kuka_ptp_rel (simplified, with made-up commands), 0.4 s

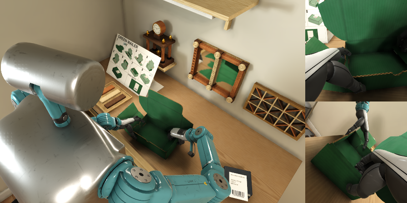R joints 51 32 -72 72 106 -49 -82, 465 -98 50, 11 18 -98, -8 98 17, 28, tips 15 26 123, 21 70 125, 4 69 124. L joints -5 22 -32 116 1 -54 72, 372 86 45, 11 -56 -82, -95 -31 8, 93, tips 10 -24 127, 24 -130 107, 3 -135 105. Torso joints 443. Base. Camera -79 -398 1000, 53 44 -73, 64 -77 0

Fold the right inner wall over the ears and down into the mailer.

R: PTP_REL {A1 1.69, A2 -0.62, A3 -3.27, A4 0.56, A5 -5.56, A6 1.00, A7 5.55}
R: GRIP(22.2)
R: SET_thumb({thumb_x 0.5, thumb_y 2.9, thumb_z 0.7})
R: SET_index({index_x 0.0, index_y -2.0, index_z 1.1})
R: SET_middle({middle_x 0.0, middle_y -1.2, middle_z 0.3})
L: GRIP(78.5)
